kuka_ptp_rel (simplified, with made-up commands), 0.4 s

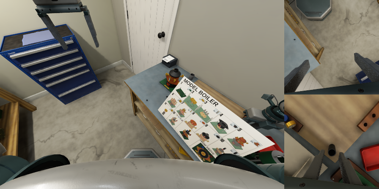R joints 88 106 -105 129 -101 76 46, 294 -558 103, 0 0 -100, -38 -93 0, 41. L joints 128 45 -107 98 -62 97 -120, 567 275 443, 0 0 -100, -16 99 0, 128. Torso joints 739. Base. Camera 127 -2 655, 59 0 -80, 0 -100 0

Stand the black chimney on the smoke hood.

R: PTP_REL {A1 -2.48, A2 -1.72, A3 -3.84, A4 -1.46, A5 -3.32, A6 -5.51, A7 1.29}
L: PTP_REL {A1 0.02, A2 0.04, A3 0.01, A4 0.06, A5 0.00, A6 0.00, A7 0.02}
